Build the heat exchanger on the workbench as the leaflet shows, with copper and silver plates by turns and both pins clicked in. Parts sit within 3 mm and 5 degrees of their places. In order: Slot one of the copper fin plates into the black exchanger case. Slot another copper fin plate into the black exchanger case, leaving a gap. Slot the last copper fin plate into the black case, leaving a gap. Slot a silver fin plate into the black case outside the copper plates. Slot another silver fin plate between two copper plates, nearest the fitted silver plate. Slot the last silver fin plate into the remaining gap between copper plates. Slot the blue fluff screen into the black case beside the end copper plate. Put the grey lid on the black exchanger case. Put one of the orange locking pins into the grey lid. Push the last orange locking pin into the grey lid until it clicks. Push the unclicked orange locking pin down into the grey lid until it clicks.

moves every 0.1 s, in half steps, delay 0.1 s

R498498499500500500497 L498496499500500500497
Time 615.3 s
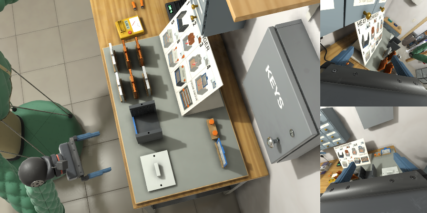C571 R448779308589530534533509406110e374881258 L492805488538544419419474448110e368851551

R509500501 L494500494502496501500
R524506503499500502494 L489504484505492503489
R550516507497502505500 L484510469507486507500
R578528511495502509493 L477514453512478512492
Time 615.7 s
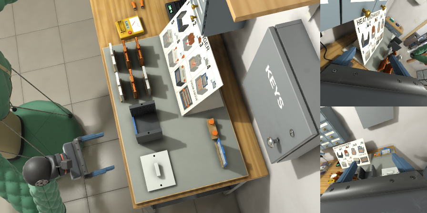C571 R454781309589532533532509406101e375880258 L490806485542547423423473442099e366850552

R595534514495502511500e527494517 L473520445515472514500
R602538514495502511493e533492523 L472522443516470512491
R599536514494502510500e535490519 L474522447514470511500
R601538515494502510492e539488521 L471524444514468511492
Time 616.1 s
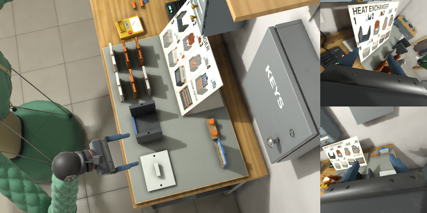C571 R473788312586540531531508405087e379878261 L486811475551558436438474426082e363849555

R598536516494502510500e540486522 L472522450514468511500
R601538515494502510492e541482525 L473524453514468511492
R599540514494504513500e544480527 L474526454514468508500
R598540513494504513491e546480528 L475526456512468507492
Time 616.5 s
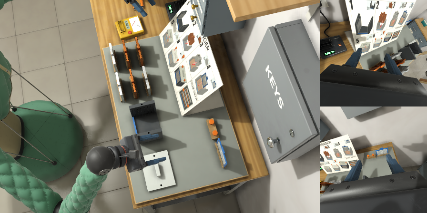C571 R498798315582550527528506404071e389873265 L480817463560569459462479410066e366847554

R599540514493502512500e548478532 L474526458512466507500
R599542514493502512490e549476535 L476528459515466507491
R595542514494504513500e549474535 L478528463513468506500
R596544517493504515491e551472539 L477528465511466505493
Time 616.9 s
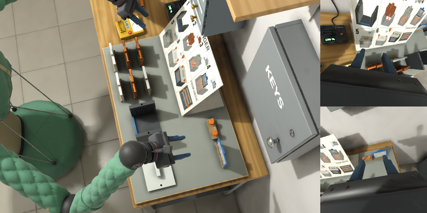C571 R517807318578558524526504404052e397870270 L476823455564574479483486402049e371848550

R594544516492502514500e554468542 L478528467512466503500
R595546514491502515500e554464545 L478530467513466501500e542506458
R592548514493504515500e553464547 L478530467513466501500e543490468
R589548515494504513500e551464548 L478530470512466500500e542476477
